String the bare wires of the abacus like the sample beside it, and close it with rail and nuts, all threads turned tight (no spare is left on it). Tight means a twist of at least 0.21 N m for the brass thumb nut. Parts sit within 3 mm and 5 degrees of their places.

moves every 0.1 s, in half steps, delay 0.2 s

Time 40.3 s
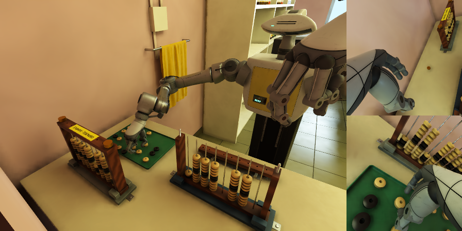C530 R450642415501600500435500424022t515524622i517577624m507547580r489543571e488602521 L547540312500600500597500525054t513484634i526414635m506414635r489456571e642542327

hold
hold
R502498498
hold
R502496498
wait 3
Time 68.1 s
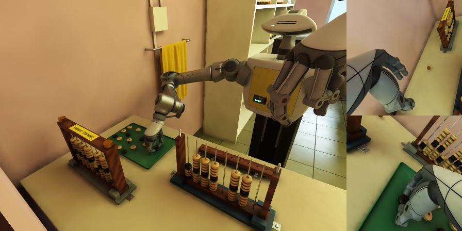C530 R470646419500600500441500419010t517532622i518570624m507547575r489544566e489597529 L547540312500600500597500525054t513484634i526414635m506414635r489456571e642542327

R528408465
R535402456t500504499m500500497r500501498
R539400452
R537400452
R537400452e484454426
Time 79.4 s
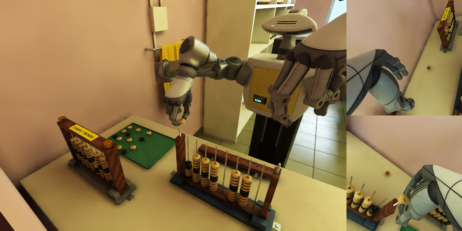C530 R503584375500600500441500419010t517532622i518569623m507548570r489546562e486568471 L547540312500600500597500525054t513484634i526414635m506414635r489456571e642541327

R513516489t500504499
Rt500504499
Rt500504499
Rt500504499
Rt499504499
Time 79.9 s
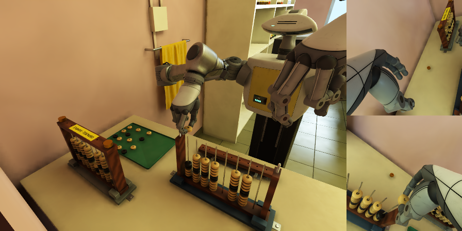C530 R506587371500600500441500419010t517532622i518569623m507548570r489546562e487570468 L548540312500600500597500525054t513484634i526414635m506414635r489456571e642541327

Rt499504499
Rt499504499
R500498504t499504499
Rt499504499
Rt499504499
Rt499504499
Rt499504499
R502508502t499504499
R500524504t499504499
R500534504t499504499
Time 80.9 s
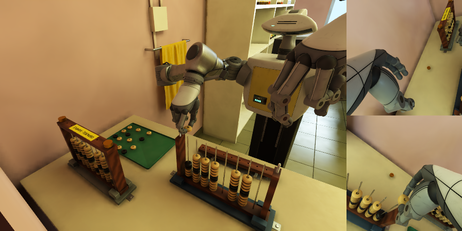C530 R506587371500600500441500419010t517532622i518569623m507548570r489546562e487570468 L548540312500600500597500525054t513484634i526414635m506414635r489456571e642541327

R500534504t499504499
R502528502t499504499
R502526502t499504499
R502518502t499504499
Rt499504499
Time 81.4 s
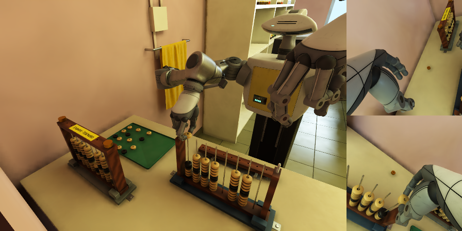C530 R506595371500600500441500419010t517532622i518569623m507548570r489546562e486575469 L548540312500600500597500525054t513484634i526414635m506414635r489456571e642541327

Rt499504499
Rt499504499
Rt499504499
Rt499502499i500498499
R500500502t500500499i500499500
Rt500499500i500501500
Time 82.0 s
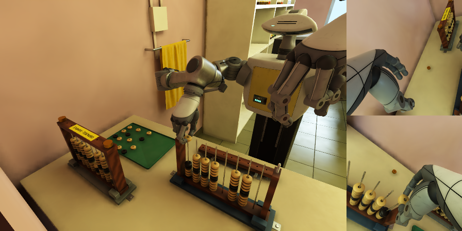C530 R506597371500600500441500419010t517532622i518569623m507548570r489546562e486576470 L548540312500600500597500525054t513484634i526414635m506414635r489456571e642541327

R502502502
Rt500499501i500501500
Rt500499500i500501500
R500488502t499495500i499505500m500500501
R500468502t499494500i499506500m500499505r500499504
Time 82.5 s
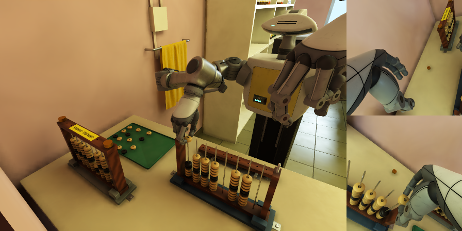C530 R506597371500600500441500419013t516530622i518571624m507548570r489546562e486577470 L548540312500600500597500525054t513484634i526414635m506414635r489456571e642541327

R486460515500498500500m500500507r500498507
R462472534500496500500m500500507r500498507
R438500554500496500500i500501500m500500505r500499505e482500568
R425522562500494500500
R422538566500494500500m500500502r500500502
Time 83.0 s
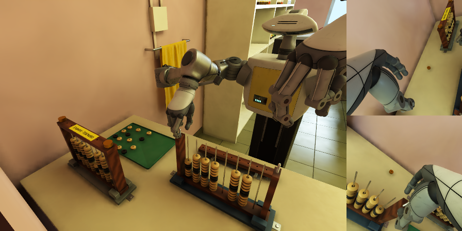C530 R501592375500600500443500418022t515524622i517577624m507547577r489544569e486574473 L548540312500600500597500525054t513484634i526414635m506414635r489456571e642541327

R423546564500494500500
R425548562500494500500
R427552562500494500500
R427552560500496500500
R427554560500496500500
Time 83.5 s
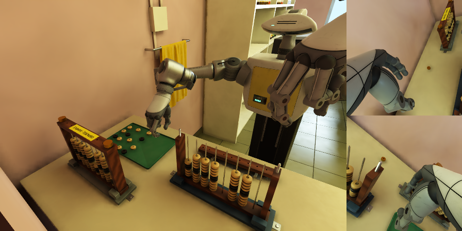C530 R481603391500600500447500415022t515524622i517577624m507547580r489543571e482579495 L547540312500600500597500525054t513484634i526414635m506414635r489456571e643541327

R429556561500494500500
R431556559500494502500
R431556557500494502500
R431558557500494500500
R429558559500496500500e510510541
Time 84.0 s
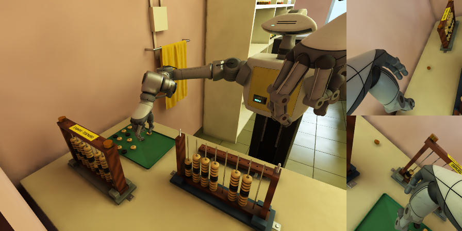C530 R462617406500600500452500412022t515524622i517577624m507547580r489543571e483584514 L547540312500600500597500525054t513484634i526414635m506414635r489456571e643541327

R429558559500496500500e510510537
R436558553500496502500e509512529
R449562545500496502500
R466560531
R484550514500498500500
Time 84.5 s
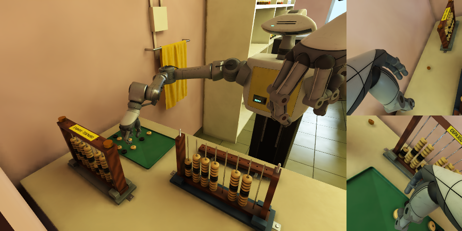C530 R444633421500600500456500410022t515524622i517577624m507547580r489543571e486587526 L547540312500600500597500525054t513484634i526414635m506414635r489456571e642542327

R498532504
hold
hold
hold
hold
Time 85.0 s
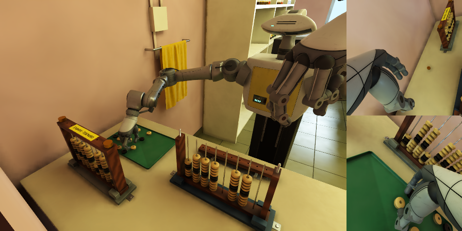C530 R441642423500600500457500410022t515524622i517577624m507547580r489543571e487591527 L547540312500600500597500525054t513484634i526414635m506414635r489456571e642542327

hold
R504496498
hold
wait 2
R502518500t500504500i500496500
R502534502t501505500i501495500
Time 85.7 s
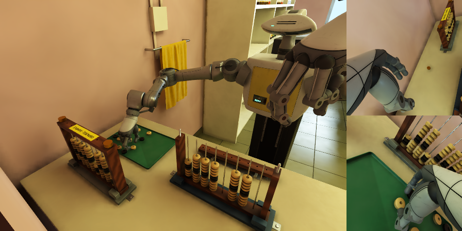C530 R441642423500600500457500410022t515524622i517577624m507547580r489543571e487591527 L547540312500600500597500525054t513484634i526414635m506414635r489456571e642542327

R502528502t501505500i501495500
R502510500t501505500i501495500
R504502500t501505500i500496501
Rt501505500i500496501
Rt500501500i500499500
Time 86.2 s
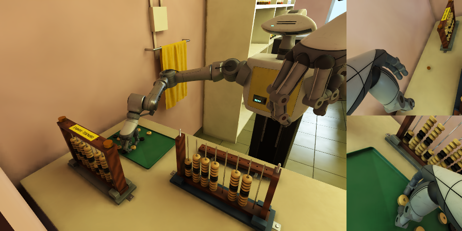C530 R441647423500600500457500410014t516530622i518572623m507547580r489543571e488593527 L547540312500600500597500525054t513484634i526414635m506414635r489456571e642542327

Rt500503499i500497499m500500499r500500499
Rt500504498i501495498m500500496r500500497
R504500502t500505498
R504488502t500505499m500500496r500500497
R506470499t500505499m500500497r500500497
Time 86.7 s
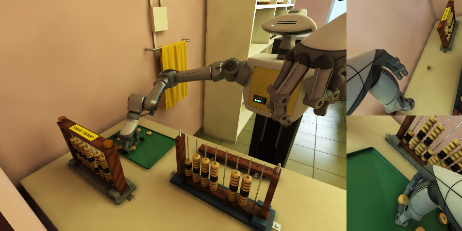C530 R441647423500600500457500410010t517532622i518570623m507547579r489543570e488593527 L547540312500600500597500525054t513484634i526414635m506414635r489456571e642542327

R518444486500502500500t500505499m500500497r500500497
R535428474t500505499m500500497r500500497
R553420462500504500500
R564418451500506500500t500504499i501495498m500500497r500501497
R570418445500506500500
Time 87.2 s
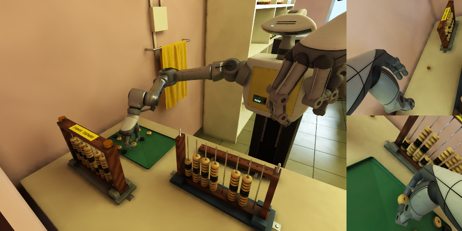C530 R444638421500600500456500410010t517533622i518570623m507547573r489544565e487590527 L547540313501600500597500525054t513484634i526414635m506414635r489456571e642542327

R570418445500506500500
R570418445500504500500t500504499m500501499r500502499
R568418447500504500500e487472436
R570418447500504500500e489468436
R570418447500506500500
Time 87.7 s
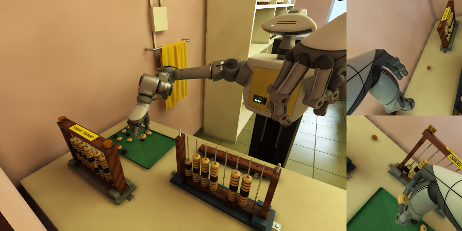C530 R461617408500600500452500413010t517533622i518569623m507547570r489545562e484585517 L547540312500600500597500525054t513484634i526414635m506414635r489456571e642542327

R570420445500506500500
R573422444500506498500
R575426444500504498500
R575430444500504500500
R575438444500504500500
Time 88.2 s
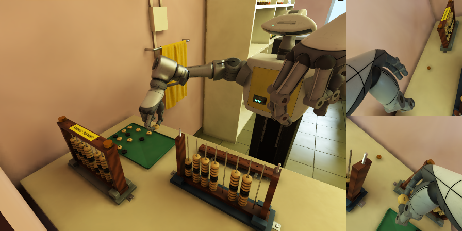C530 R479597393500600500447500415010t517532622i518569623m507548569r489546562e482576499 L547540312500600500597500525054t513484634i526414635m506414635r489456571e642542327

R570450445500504500500
R557470456500504500500
R544486467
R541498470500502500500
R546504467498502500500
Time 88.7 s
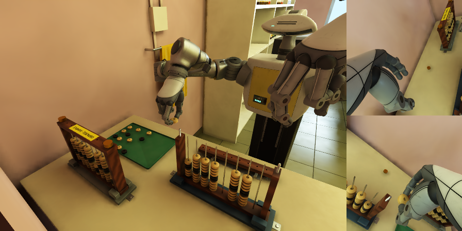C530 R496583379500600500444500417010t517532622i518569623m507548569r489546562e484568479 L548540312500600500597500525054t513484634i526414635m506414635r489456571e642542327

R541514470498504500500
R530522479
R515518492
Re500500498
R500498504500500500500
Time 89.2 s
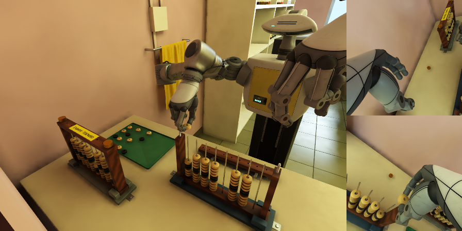C530 R506586371500600500442500419010t517532622i518569623m507548569r489546562e487569469 L548540312500600500597500525054t513484634i526414635m506414635r489456571e642542327

hold
R502500502
hold
R500498502
hold
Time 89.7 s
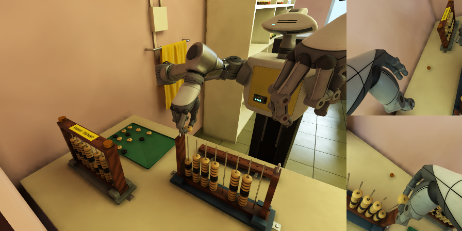C530 R506587371500600500442500419010t517532622i518569623m507548569r489546562e487569469 L548540312500600500597500525054t513484634i526414635m506414635r489456571e643541327

R500500504
hold
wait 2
R500512502
R500528504
R500536504
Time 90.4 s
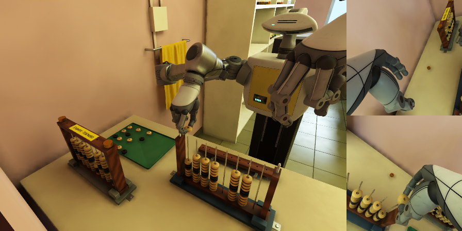C530 R506587371500600500442500419010t517532622i518569623m507548569r489546562e487569469 L548540312500600500597500525054t513484634i526414635m506414635r489456571e643541327

R500530504
R502526502
R504522502
R502512502
hold
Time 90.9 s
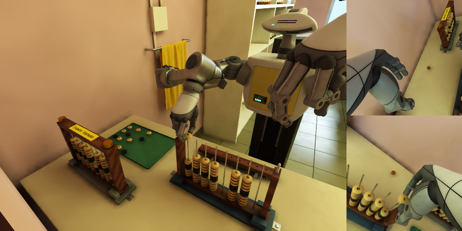C530 R506595372500600500442500419010t517532622i518569623m507548569r489546562e486574470 L547540312500600500597500525054t513484634i526414635m506414635r489456571e643541327

hold
hold
R502500502t500502499i500498499
R502502502t500501500i500499500
Rt500499500i500501500
hold
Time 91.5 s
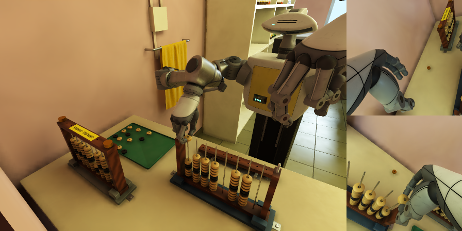C530 R506597372500600500442500419011t517532622i518570623m507548569r489546562e486575470 L548540312500600500597500525054t513484634i526414635m506414635r489456571e643541327

R502500502t500499500i500501500
R500496502t500499500i500501500
R500478502t499494500i499505500m500500501
R495456508t499493500i499506500m500499505r500498504
R475452527m500500506r500499506
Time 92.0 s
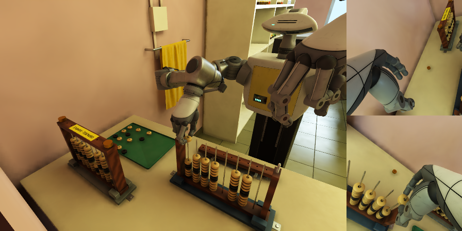C530 R506596371500600500442500419015t516529622i518573623m507548570r489546562e486575470 L547540312500600500597500525054t513484634i526414635m506414635r489456571e643541327

R450462551m500500507r500499506
R430494567m500500506r500499505
R423520574r500499504
R421540574e486522595
R426546572
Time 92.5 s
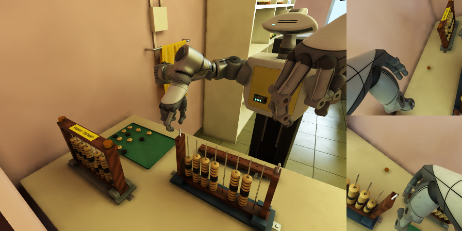C530 R495590382500600500442500419023t515524622i517577623m507547579r489544569e484572480 L548540312500600500597500525054t513484634i526414635m506414635r489456571e643541327

R428548571
R428550569
R428552569
R428554569
R428554569
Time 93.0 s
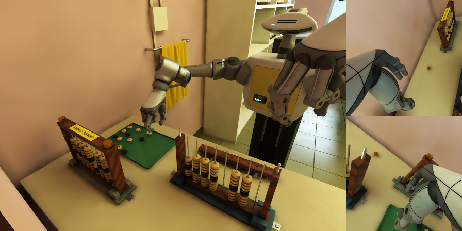C530 R476603399500600500442500419023t515524622i517577623m507547580r489544571e482577504 L547540312500600500597500525054t513484634i526414635m506414635r489456571e643541327

R428552569
R430554569
R430552567e514506554
R430552567e515502550
R430552569
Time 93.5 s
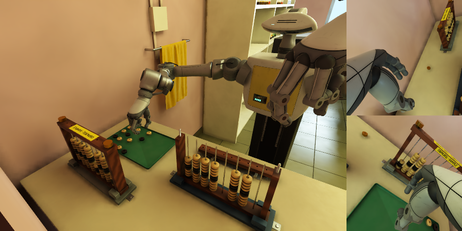C530 R457617417500600500442500419023t515524622i517577623m507547580r489544571e485581523 L547540312500600500597500525054t513484634i526414635m506414635r489456571e643541327

R430554569
R431554565
R439556558
R453560547
R473554527
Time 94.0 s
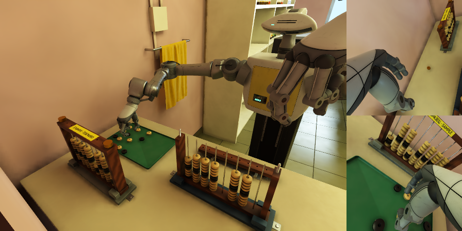C530 R438631434501600500442500419023t515524622i517577623m507547580r489544571e489582535 L547540313500600500597500525054t513484634i526414635m506414635r489456571e643541327

R491542511
R502522502
R504506498
R504498498
hold
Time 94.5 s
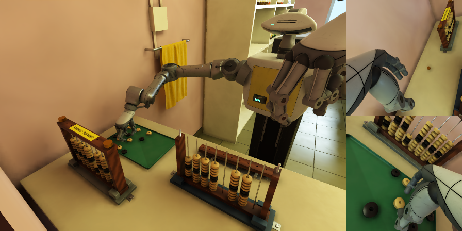C530 R433642439500600500442500419023t515524622i517577623m507547580r489544571e490586537 L547540312500600500597500525054t513484634i526414635m506414635r489456571e643541327

hold
hold
R504496500
R504496498
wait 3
R504514502t501504500i500497500
R504530504t501505500i500495500
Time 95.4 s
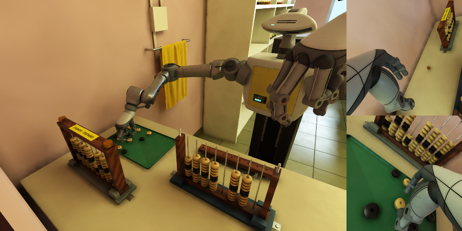C530 R433642439500600500442500419023t515524622i517577623m507547580r489544571e490587537 L547540312500600500597500525054t513484634i526414635m506414635r489456571e643541327

R504528504t501505500
Rt501505500i501495500
Rt501505500i501496501
Rt501505500i501496501
Rt500501500i500499500
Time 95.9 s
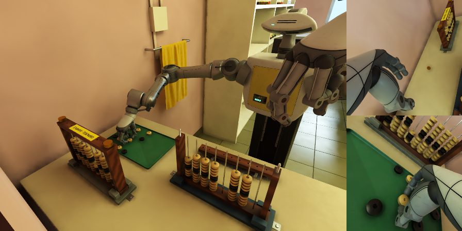C530 R433647439500600500442500419013t516530622i518571623m507547580r489544571e491589537 L547540313500600500597500525054t513484634i526414635m506414635r489456571e643541327

Rt500503499i500497499m500500499r500500499
Rt500504498i500495498m500500496r500500497
R502498502t501505498
R502486502t500505499m500500497r500500497
R506470499t500505499m500500497r500500497
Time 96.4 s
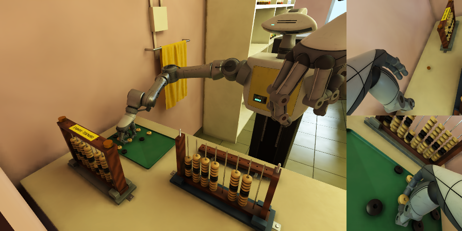C530 R433647439500600500442500419011t517532622i518570623m507547576r489544569e491589538 L547540312500600500597500525054t513484634i526414635m506414635r489456571e643541327

R520450484t500505499m500500497r500500497
R538436468t500504499m500500497r500500497
R556430450t500504499m500500497r500501497
R567432439e486486466
R574436434t500504499i501495498m500501498r500501498e483490456
